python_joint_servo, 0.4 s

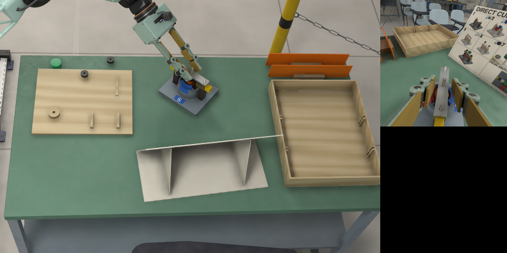R joints -15 66 67 -66 62 -55, 1085 4 125, 31 -76 -58, -93 -38 1, 43. Torso joints 155. Base. Camera 249 -1007 1740, 37 42 -83, 84 -53 10
arm.servo_j([-0.266, 1.149, 1.173, -1.159, 1.088, -0.966])
arm.gripper.move(0.043)
torso.move(0.155)
base.move(0.000, 0.000, 0.000)

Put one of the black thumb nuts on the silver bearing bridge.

arm.servo_j([-0.271, 1.132, 1.181, -1.152, 1.093, -0.975])
arm.gripper.move(0.044)
